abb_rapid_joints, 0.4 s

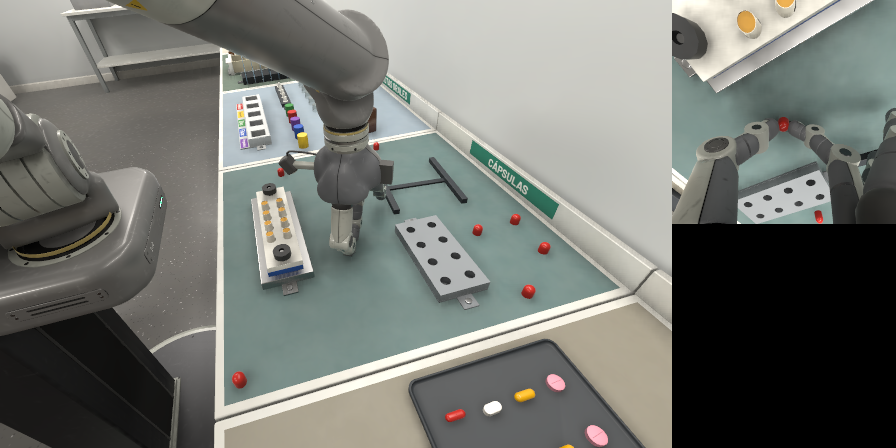R joints 74 44 79 124 -72 69 -42, 478 -80 25, 0 0 -100, 54 84 0, 10, tips 0 -18 176, 30 121 160, 0 15 177, -30 121 160. Torso joints 665. Base. Camera 361 -472 407, 18 74 -65, 96 -28 -6
MoveAbsJ [74.0,44.2,78.8,124.1,-71.8,69.3,-42.0], vmax, fine, tool0;
g_MoveTo 9.8;
Set_thumb [0.0,-18.3,175.5];
Set_index [30.3,121.4,159.8];
Set_middle [0.0,14.9,177.4];
Set_ring [-30.3,121.3,160.0];
Set_torso [665.1];
Set_base [0.0,0.0,0.0];

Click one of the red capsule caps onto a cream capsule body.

MoveAbsJ [79.2,41.2,85.8,123.5,-68.1,74.0,-46.1], vmax, fine, tool0;
g_MoveTo 0.0;
Set_thumb [0.0,-8.9,172.3];
Set_index [30.3,107.9,168.7];
Set_middle [0.0,2.3,172.6];
Set_ring [-30.3,108.7,169.5];
